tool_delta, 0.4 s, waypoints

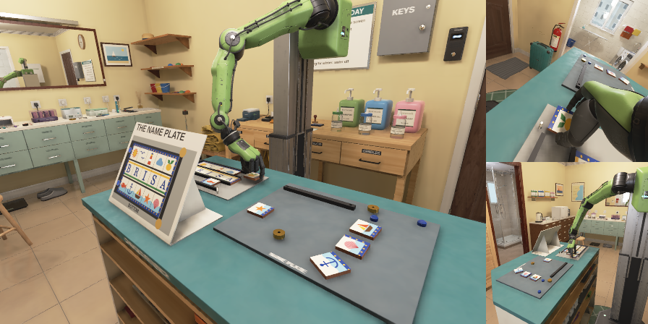R 28 335 869, 13 98 16, 76 0 -65, 33, tips 15 14 124, 14 80 125, 6 45 63, -11 43 55. Base. Camera 367, -1 32 95, 100 3 0

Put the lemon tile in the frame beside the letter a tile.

R499500506499497500485t500510499i501491499m500500500r500500500 B500500500
